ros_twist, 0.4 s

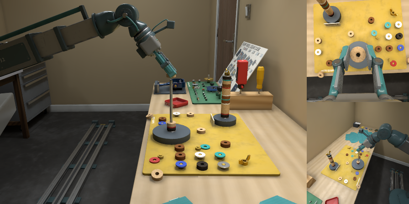R 744 -251 249, 57 -20 -80, -34 -94 0, 32. Base. Camera 448 -1092 424, 25 92 -30, 96 -27 -3

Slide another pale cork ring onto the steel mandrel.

twist: {linear: {x: -0.001, y: 0.000, z: -0.022}, angular: {x: -0.04, y: 0.01, z: 0.00}}
gripper: {position: 0.024}
cmd_vel: {linear: {x: 0.000, y: 0.000}, angular: {z: 0.000}}
